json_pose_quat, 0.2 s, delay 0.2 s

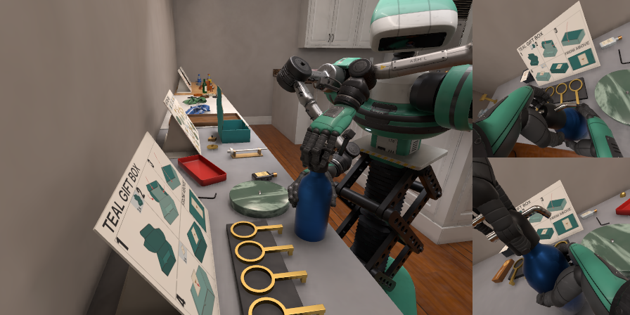R 522 114 904, 59 69 -42, 76 -65 0, 77, tips 15 2 124, 22 92 125, 4 95 125, -12 94 121, -27 91 109. L 518 108 1016, 0 1 -100, -100 -7 0, 63, tips 15 -8 125, 21 -86 125, 4 -86 125, -12 -87 122, -27 -87 110. Base. Camera 996 523 1256, -47 -80 -37, -86 50 1
{"right": {"position": [0.522, 0.114, 0.904], "rotation": [0.225, -0.768, -0.351, -0.487], "gripper": 0.077, "thumb": [0.015, 0.002, 0.124], "index": [0.022, 0.092, 0.125], "middle": [0.004, 0.095, 0.125], "ring": [-0.012, 0.094, 0.121], "little": [-0.027, 0.091, 0.109]}, "left": {"position": [0.518, 0.108, 1.016], "rotation": [0.003, -0.731, 0.682, 0.001], "gripper": 0.063, "thumb": [0.015, -0.008, 0.125], "index": [0.021, -0.086, 0.125], "middle": [0.004, -0.086, 0.125], "ring": [-0.012, -0.087, 0.122], "little": [-0.027, -0.087, 0.110]}, "base": [0.000, 0.000, 0.000]}

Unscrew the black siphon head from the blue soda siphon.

{"right": {"position": [0.521, 0.114, 0.905], "rotation": [0.226, -0.767, -0.350, -0.488], "gripper": 0.062, "thumb": [0.018, 0.047, 0.117], "index": [0.021, 0.068, 0.125], "middle": [0.004, 0.080, 0.124], "ring": [-0.012, 0.086, 0.121]}, "left": {"position": [0.516, 0.107, 1.016], "gripper": 0.056, "thumb": [0.015, -0.013, 0.125], "index": [0.021, -0.080, 0.125], "middle": [0.004, -0.080, 0.125], "ring": [-0.012, -0.081, 0.122], "little": [-0.027, -0.085, 0.109]}}
